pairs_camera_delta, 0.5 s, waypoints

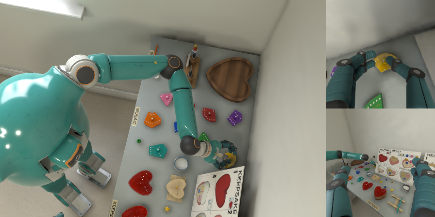R -273 378 1149, 92 -32 22, 38 87 -32, 126, tips 0 -75 146, 12 74 147, -12 74 147. L 260 187 1585, 71 25 67, -36 93 4, 21, tips 0 20 146, 12 -19 146, -12 -19 146. Base. Camera 1592, 2 -36 -93

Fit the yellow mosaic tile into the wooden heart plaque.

R: position x=+0 y=+0 z=+0 | L: position x=+6 y=+9 z=+17 rotation rx=+0.0 ry=+0.0 rz=+0.1 grip=+1 thumb thumb_x=+0 thumb_y=+0 thumb_z=+0 index index_x=+0 index_y=-1 index_z=+0 middle middle_x=+0 middle_y=-1 middle_z=+0 | base forward=+0 left=+0 turn_left=+0.0
